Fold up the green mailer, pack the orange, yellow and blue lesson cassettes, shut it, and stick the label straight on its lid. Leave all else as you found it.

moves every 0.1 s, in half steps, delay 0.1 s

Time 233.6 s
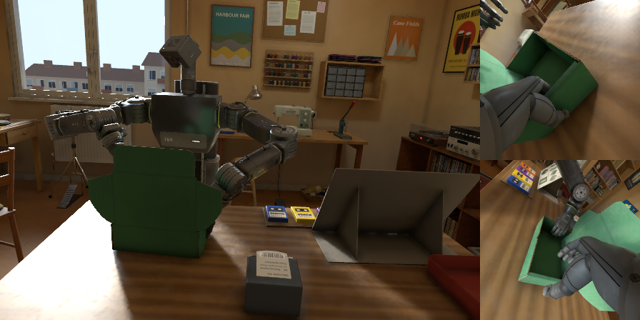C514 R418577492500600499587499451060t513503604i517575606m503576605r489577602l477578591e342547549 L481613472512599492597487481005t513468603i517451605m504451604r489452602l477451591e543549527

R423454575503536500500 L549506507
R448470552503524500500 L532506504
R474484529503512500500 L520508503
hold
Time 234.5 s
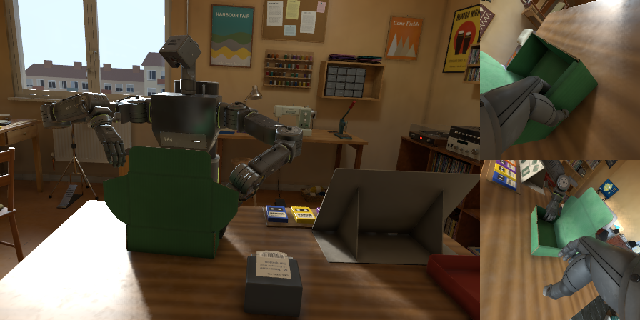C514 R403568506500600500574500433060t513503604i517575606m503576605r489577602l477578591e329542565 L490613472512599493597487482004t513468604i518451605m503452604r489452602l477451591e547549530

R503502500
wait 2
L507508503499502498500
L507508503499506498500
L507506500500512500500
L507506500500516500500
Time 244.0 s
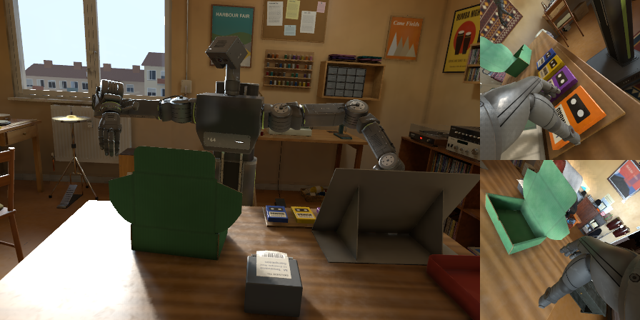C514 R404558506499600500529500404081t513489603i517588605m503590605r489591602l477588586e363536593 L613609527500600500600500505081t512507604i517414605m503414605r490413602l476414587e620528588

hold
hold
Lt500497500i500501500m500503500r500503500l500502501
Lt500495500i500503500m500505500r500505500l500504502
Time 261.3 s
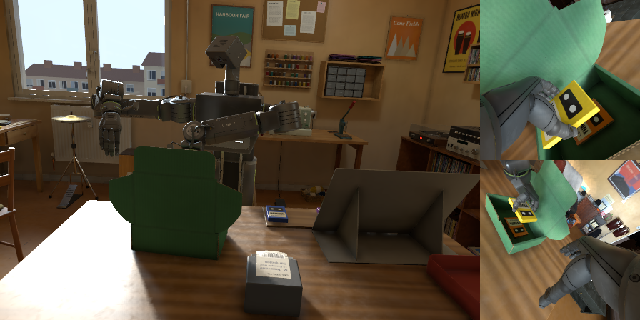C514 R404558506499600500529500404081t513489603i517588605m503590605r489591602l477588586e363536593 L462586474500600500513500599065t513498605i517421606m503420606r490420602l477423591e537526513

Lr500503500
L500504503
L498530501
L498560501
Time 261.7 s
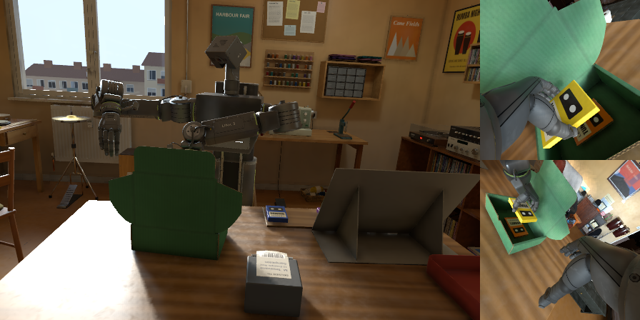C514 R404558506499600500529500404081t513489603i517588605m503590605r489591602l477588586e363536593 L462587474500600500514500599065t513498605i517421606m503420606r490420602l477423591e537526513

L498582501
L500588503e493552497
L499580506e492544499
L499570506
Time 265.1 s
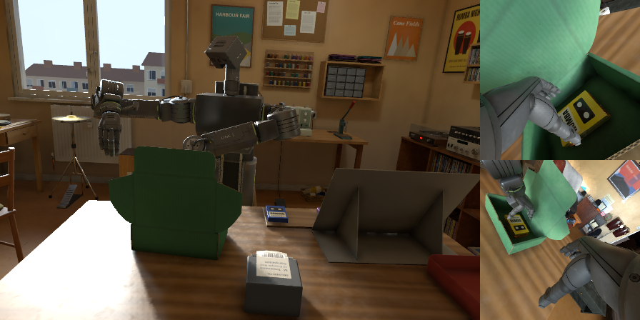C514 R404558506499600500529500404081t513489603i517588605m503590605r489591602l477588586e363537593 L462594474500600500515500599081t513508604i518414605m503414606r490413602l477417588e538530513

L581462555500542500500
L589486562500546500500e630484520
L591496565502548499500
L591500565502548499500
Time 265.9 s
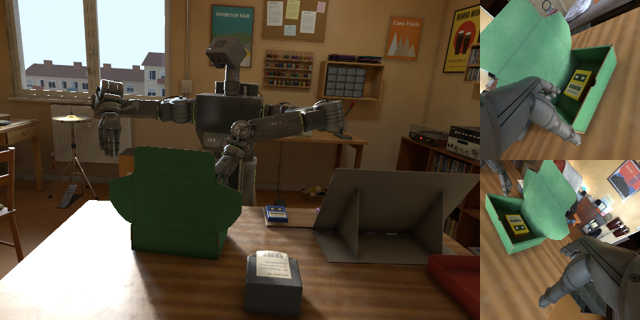C514 R404558506499600500529500404081t513489603i517588605m503590605r489591602l477588586e363537593 L492585493500600499562501578081t513508604i518414605m503414606r490413602l477417588e581524524

L590502564502548499500
L591502565502548499500
L590504564502548499500
L590504564502548499500
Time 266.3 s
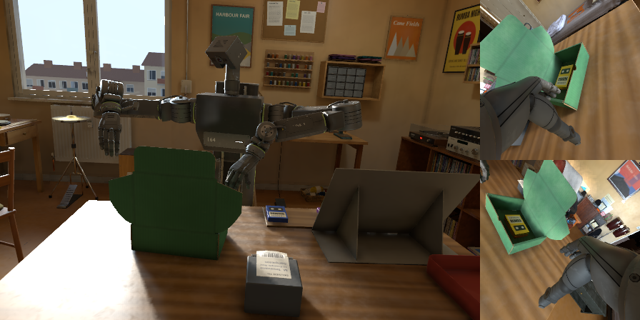C514 R404558506499600500529500404081t513489603i517588605m503590605r489591602l477588586e363536593 L507585504500600499581500558081t513508604i518414605m503414606r490413602l477417588e599525537

L588504565502548499500
L588504565502548499500
L588506565502550499500
L588506565503550500500
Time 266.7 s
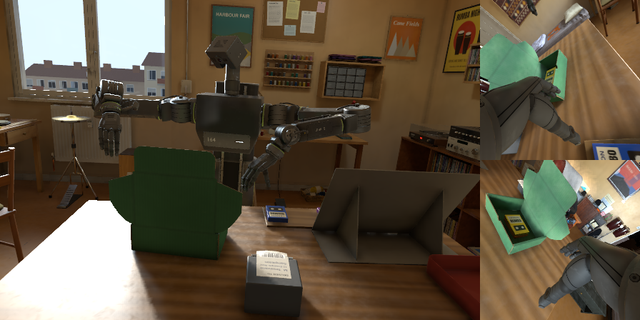C514 R404558506499600500529500404081t513489603i517588605m503590605r489591602l477588586e363536593 L521585512500600499593500537081t513508604i518414605m503414606r490413602l477417588e609528550

L588508565503550500500
L578520557503542500500
L559542544502532499500
L537548528502520499500
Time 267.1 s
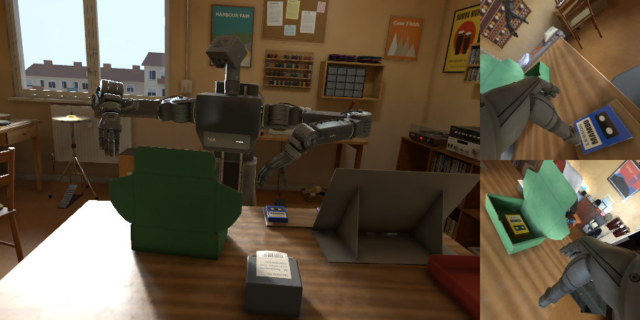C514 R404558506499600500529500404081t513489603i517588605m503590605r489591602l477588586e363536593 L537587523500600500600501508081t513508604i518414605m503414606r490413602l477417588e618536570

L519536516
L506518508
hold
hold
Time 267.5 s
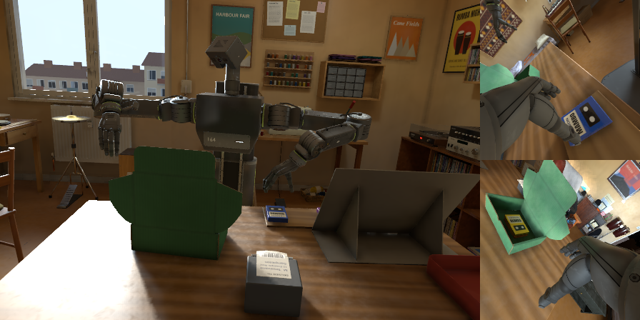C514 R404558506499600500529500404081t513489603i517588605m503590605r489591602l477588586e363536593 L541592526500600500600500502081t513508604i518414605m503414606r490413602l477417588e618537572

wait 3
L497500502
hold
hold
L494540502499504498500
L493576500499506498500
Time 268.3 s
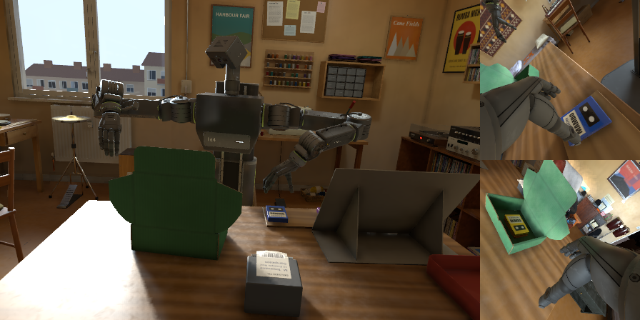C514 R404558506499600500529500404081t513489603i517588605m503590605r489591602l477588586e363536593 L540593526500600500600500501081t513508604i518414605m503414606r490413602l477417588e618537572

L493598500
L494592502498504501500
L497576502
L498558504
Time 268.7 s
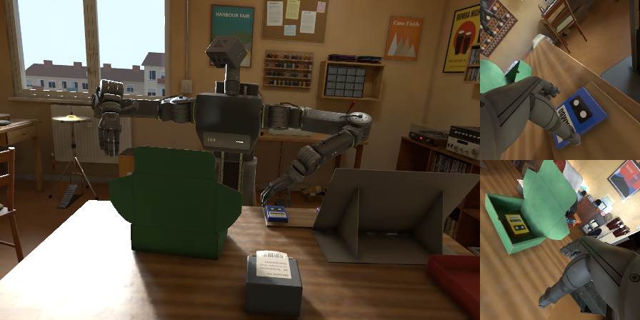C514 R404558506499600500529500404081t513489603i517588605m503590605r489591602l477588586e363536593 L540607525500600500600500498081t513508604i518414605m503414606r490413602l477417588e617538567

L498536504
hold
hold
Lt500496500i500503500m500502500r500502500l500503502
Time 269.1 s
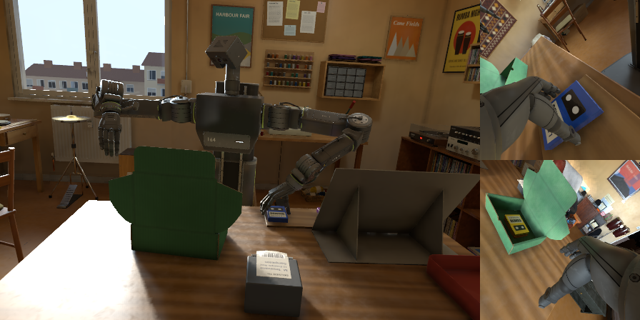C514 R404558506499600500529500404081t513489603i517588605m503590605r489591602l477588586e363536593 L540613525500600500600500498081t513508604i518414605m503414606r490413602l477417588e616539564

Lt500494500i500505500m500504500r500504500l500505502
Li500505500m500504500r500504500
Lt500495500i500504500m500504500r500504500
Lt500494500i500505500m500505500r500504500l500505502
Lt500494500r500504500l500509502
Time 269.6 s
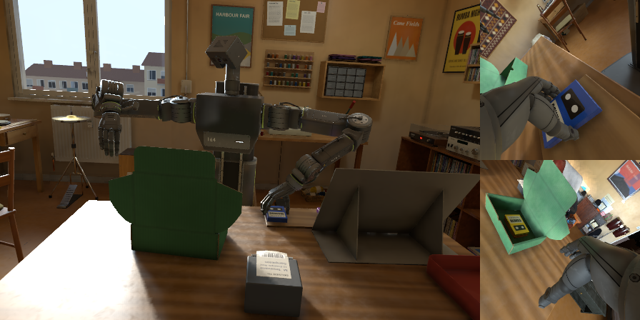C514 R404558506499600500529500404081t513489603i517588605m503590605r489591602l477588586e363536593 L540613525500600500600500498070t513502604i517420605m503418605r490418602l477422590e616539564

Lt500499500i500499500m500505500r500504500
Lt500494501i500502501m500501500r500506500l500499500
Lt500486501i500506501m500502500r500505500
Lt500478500i500510501m500503500r500501500
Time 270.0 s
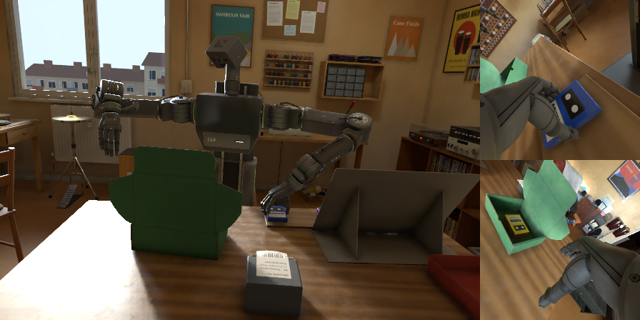C514 R404558506499600500529500404081t513489603i517588605m503590605r489591602l477588586e363536593 L540613525500600500600500498067t513501604i517421606m503421605r490422602l477427592e616539564

Lt500478499i500510500m500504499r500502500
hold
Lm500505500
hold
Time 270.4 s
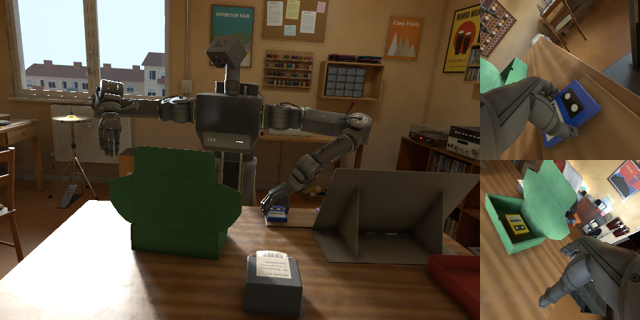C514 R404558506499600500529500404081t513489603i517588605m503590605r489591602l477588586e363536593 L540613525500600500600500498065t513498605i518421605m503420605r489421602l477425592e616539564

Lt499481500i500511501
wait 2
L498476504
L495450503
L484420494500492500500
L467404484500484500500
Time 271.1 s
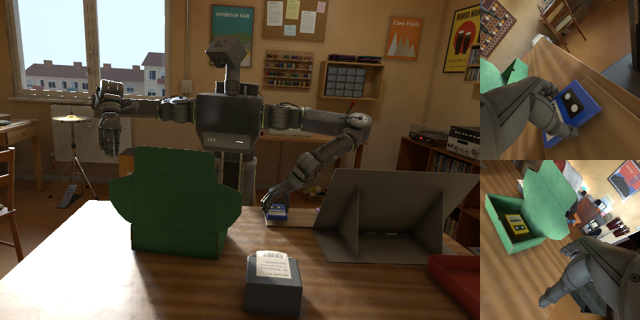C514 R404558506499600500529500404081t513489603i517588605m503590605r489591602l477588586e363536593 L539608525500600500600500499065t513499605i518421605m503421605r489421602l477425592e617538566

L445408468500472500500
L427420456500462500500
L414434448500456500500
L408440443500454500500
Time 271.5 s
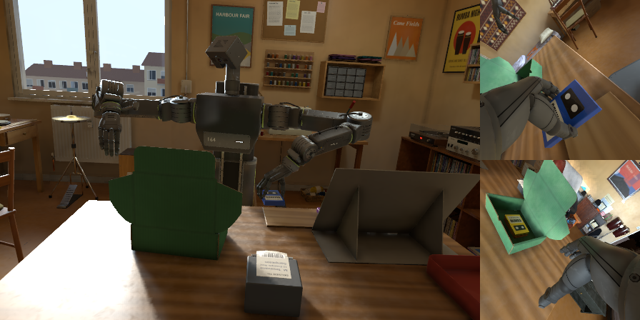C514 R404558506499600500529500404081t513489603i517588605m503590605r489591602l477588586e363536593 L533595521500600500599500512065t513499605i518421605m503421605r489421602l477425592e615535562

L405450443500452500500
L406460444498452501500
L406474444498452501500
L406484444498452501500
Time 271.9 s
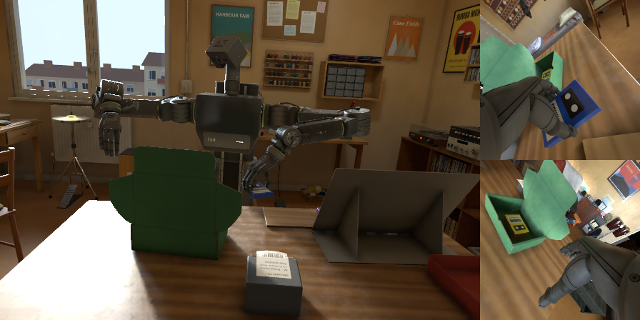C514 R404558506499600500529500404081t513489603i517588605m503590605r489591602l477588586e363536593 L516585510501600500591499541065t513499605i518421605m503421605r489421602l477425592e604528542

L407494441498450501500
L405500443497450502500
L406504444497452502500
L406506444497452502500e397496431
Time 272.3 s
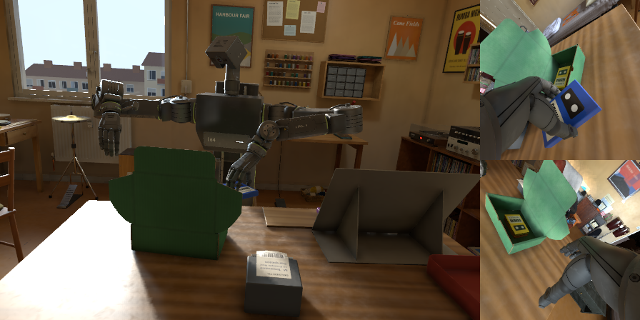C514 R404558506499600500529500404081t513489603i517588605m503590605r489591602l477588586e363536593 L500584500501600501576499565065t513499605i518421605m503421605r489421602l477425592e588527527

L408506443497452500500
L407506441497452500500
L408506443497452500500
L408508443498452501500
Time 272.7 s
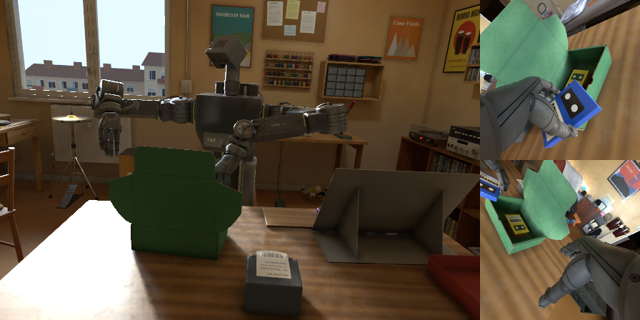C514 R404558506499600500529500404081t513489603i517588605m503590605r489591602l477588586e363537593 L485584490501600500555499583065t513499605i518421605m503421605r489421602l477425592e569526517

L408508443498450501500
L408508443498452501500e376508478
L412506445497454500500e373496487
L421506451497458500500e382492496
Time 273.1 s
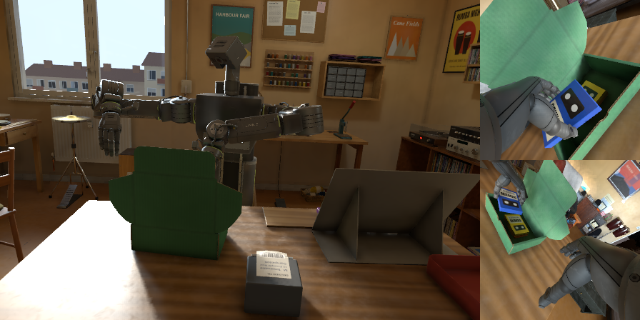C514 R404558506499600500529500404081t513489603i517588605m503590605r489591602l477588586e363537593 L470585480500600501530499595065t513499605i518421605m503421605r489421602l477425592e548527513

L444504466497470500500e417496500
hold
hold
hold
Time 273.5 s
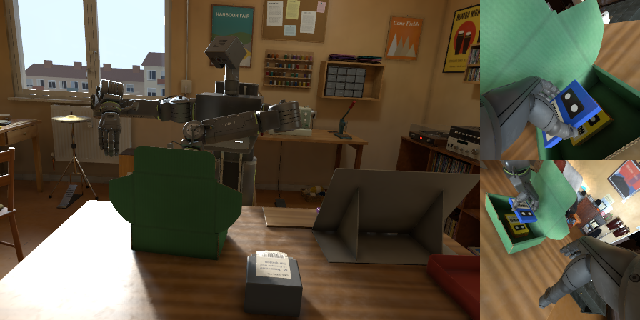C514 R404558506499600500529500404081t513489603i517588605m503590605r489591602l477588586e363536593 L461586474500600500514500599065t513499605i518421605m503421605r489421602l477425592e537525513

hold
hold
L498534501
L500566503
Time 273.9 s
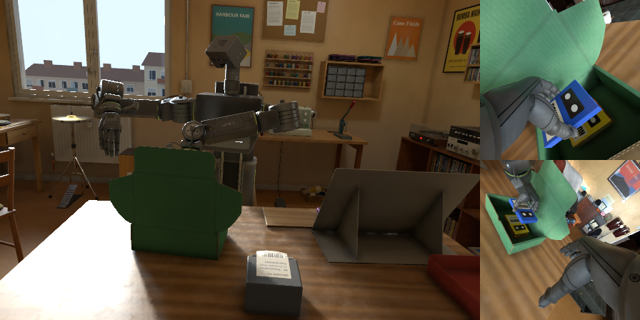C514 R404558506499600500529500404081t513489603i517588605m503590605r489591602l477588586e363536593 L461586474500600500514500599065t513499605i518421605m503421605r489421602l477425592e537526513

L501588502
L501586502e493550497
L500570503e494540499
L500556503e492528499
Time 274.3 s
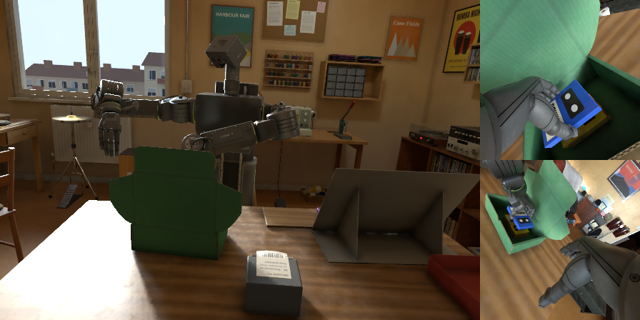C514 R404558506499600500529500404081t513489603i517588605m503590605r489591602l477588586e363536593 L462599474500600500514500599065t513499605i518421605m503421605r489421602l477425592e535534513

L498538504e496522501
L500526503
hold
L500506503
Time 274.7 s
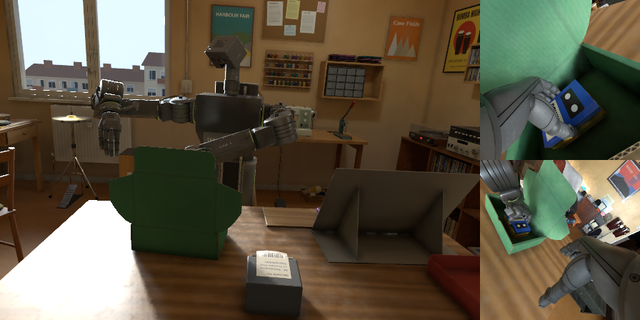C514 R404558506499600500529500404081t513489603i517588605m503590605r489591602l477588586e363536593 L461605474500600500514500599065t513499605i518421605m503421605r489421602l477425592e534536513

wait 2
Lt499490500i499506500m500503500r501502500
Lt501500500i500501500m500501500r500501500
Lt500501500i500499500m500499500r500499500l500499500
Lt500501500i500498500m500498500r500498500l500498499
Lt500501500i500497500m500497500r500497500l500497499
Lt500502500i500497500m500497500r500496500l500496499
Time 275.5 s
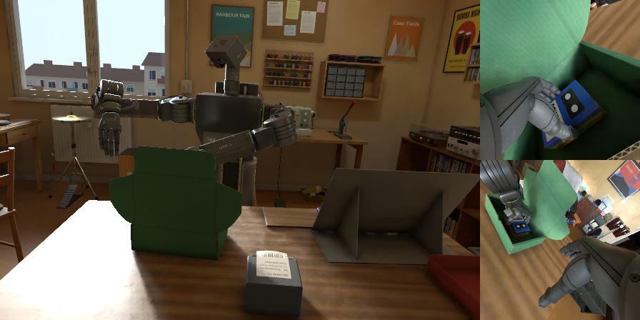C514 R404558506499600500529500404081t513489603i517588605m503590605r489591602l477588586e363536593 L462606474500600500514500599069t513501604i517419605m503419605r490420602l477425592e534536513

Lt500506500i500496500m500495500r500494500l499492496
Li500497500l499492496
Li500498500l500494497
Ll499495497
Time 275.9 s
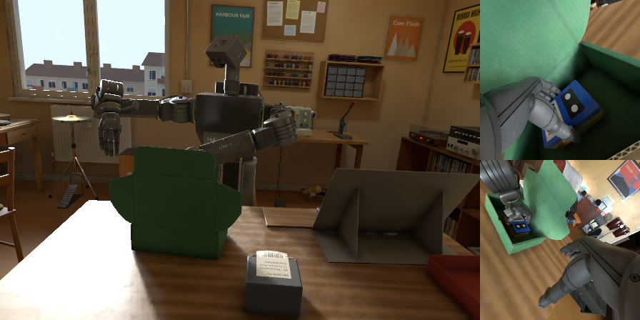C514 R404558506499600500529500404081t513489603i517588605m503590605r489591602l477588586e363536593 L462606474500600500514500599080t513507604i517415605m503414605r489414602l477419589e535536513

L500484503t500503499i500497499m500496500r500497500l500495497
L500452503i500497499l499495497
L506416505l499495497
L517392513496504501500r500499500e540438501
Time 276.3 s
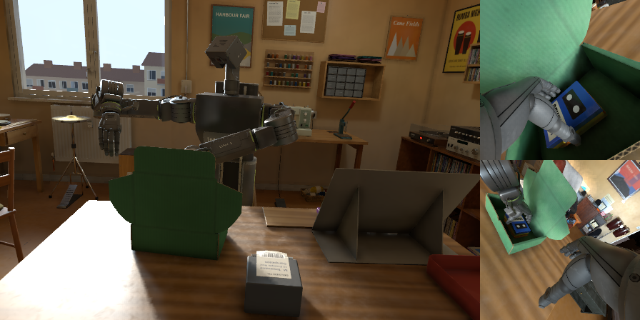C514 R404558506499600500529500404081t513489603i517588605m503590605r489591602l477588586e363536593 L462603474500600500514500599081t513509604i518412604m503411605r489411602l478417588e535535513

L544394520490510503500t500501500l499496498e571434503
L576416534481518504500
R512498499492500499500 L606442542475526506500
R531492492477502495500 L623464548470528506500
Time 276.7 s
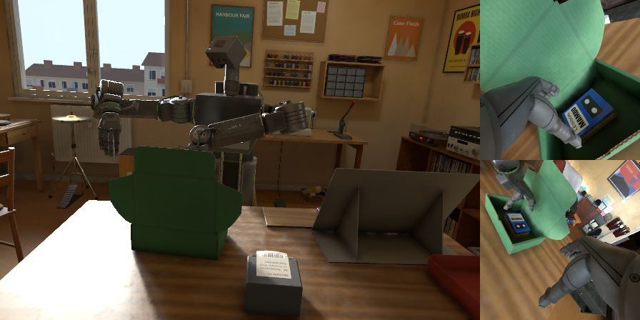C514 R404558506500600500529500404081t513489603i517588605m503590605r489591602l477588586e363537593 L468586476499600494519506598081t513511603i518411604m503410605r489410602l477413586e545525513

R550486484463502490500 L626476543470528509500e669498544
R560482481455502488500 L620484534467528512500e667512558
R562482480454502486500 L616490525464526516500e664532572
R564482479451502486500 L610492517464524518500e660546587
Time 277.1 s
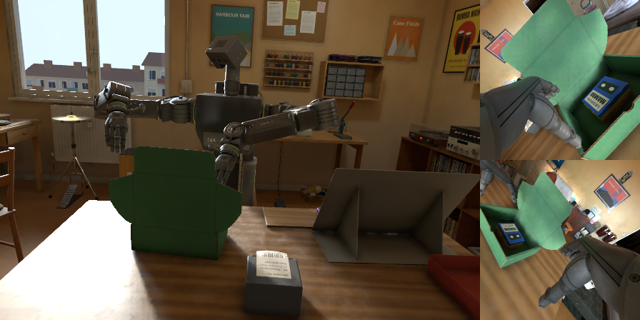C514 R412556502504598480527480406081t513489603i517588605m503590605r489591603l477588586e363537595 L490580482489596474535528590081t513511603i518411604m503410605r489410602l476412586e578524522

R564484479451502486500 L609494511463522521500e648552601
R567486480452502485500 L607496509463522521500
R565484481452502485500 L608496507462520520500
R564484479452502485500 L608496507462520520500
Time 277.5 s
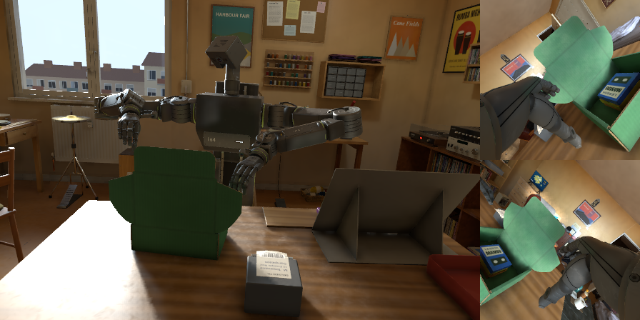C514 R424552497510588454523453415081t513489603i517588605m503590605r489591603l477588586e363539594 L508578482473586457541551576081t513511603i517411604m503410605r489410602l476412586e602533539

R564484479451502486500 L607496505462520520500
R564486479452502488500 L605496506462520520500
R563486477452502488500 L591502507469518515500
R563486477454504486500 L557506508
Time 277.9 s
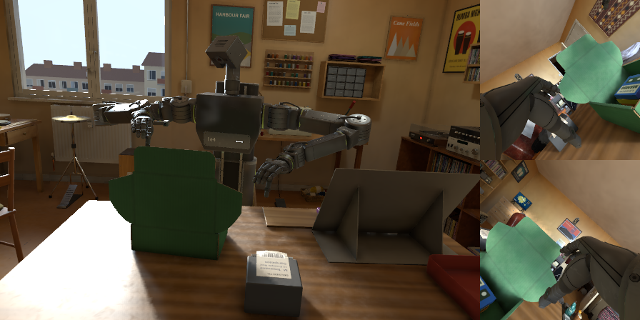C514 R434549493515574434519433429081t513489603i517588605m503590605r489591603l477588586e364544589 L523576482460573444541569560081t513511603i517411604m503410605r489410602l476412586e613539556

R561486471452504485500
R561486461451504486500e560598415
R550490440456504487500e569592414
R534492410466502490500e572572412
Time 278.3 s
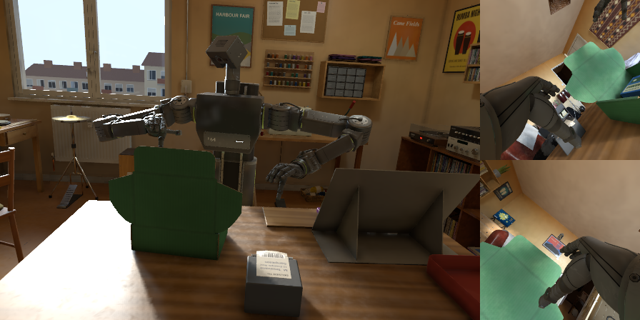C514 R446545486519549415512413452081t513489603i517588605m503590605r489591603l477588586e373562575 L530577483455567441541574553081t513511603i517411604m503410605r489410602l476412586e616540564

R512500386478502493500e570550416
R493510373e566532421
R483518377e560520430
R482522395e556514438
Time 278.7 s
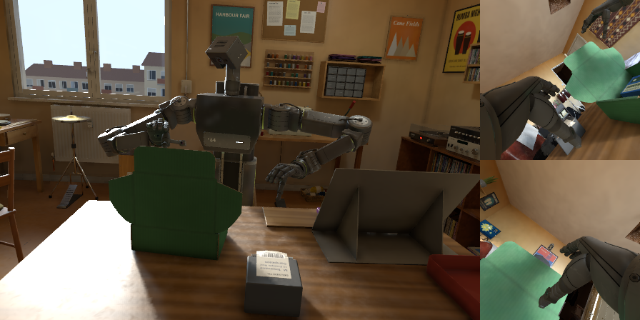C514 R449545470521538410508407463081t513489603i517588605m503590605r489591603l477588586e380567567 L530577483455567441541574553081t513511603i517411604m503410605r489410602l476412586e616540564

R484520423
R489514457
hold
R495502496
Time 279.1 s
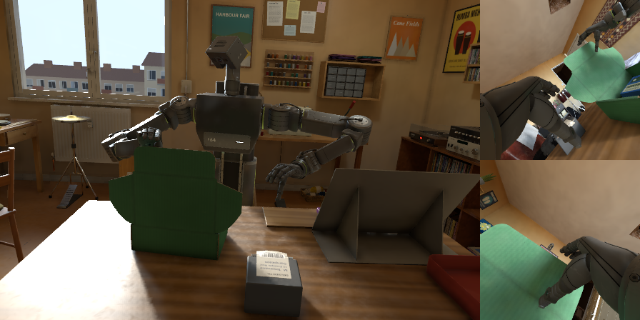C514 R447548455521538410508407463081t513489603i517588605m503590605r489591603l477588586e386570560 L530577483455567441541574553081t513511603i517411604m503410605r489410602l476412586e616540564

hold
hold
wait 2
R495502503
R492502503 L495498503
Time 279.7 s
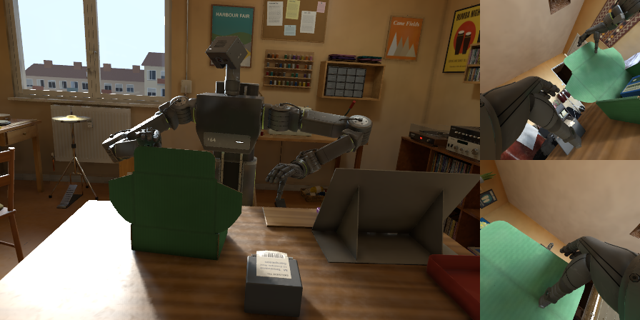C514 R447548454520538410508407463081t513489603i517588605m503590605r489591603l477588586e387570560 L530577483455567441541574553081t513511603i517411604m503410605r489410602l476412586e616540564

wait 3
L497498502
hold
hold
R499520506500502500500
